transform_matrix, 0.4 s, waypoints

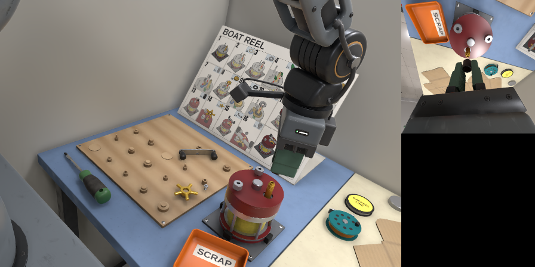R 487 -149 168, 0 0 -100, 90 43 0, 16. Base. Camera 58 -277 455, 70 49 -52, 64 -75 15
matrix: -0.427 0.904 0.002 0.487 0.904 0.427 0.003 -0.149 0.001 0.003 -1.000 0.168; gripper: 0.016
base: 0.000 0.000 0.000

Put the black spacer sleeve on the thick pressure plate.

matrix: -0.427 0.904 0.003 0.487 0.904 0.427 0.003 -0.149 0.002 0.004 -1.000 0.161; gripper: 0.012
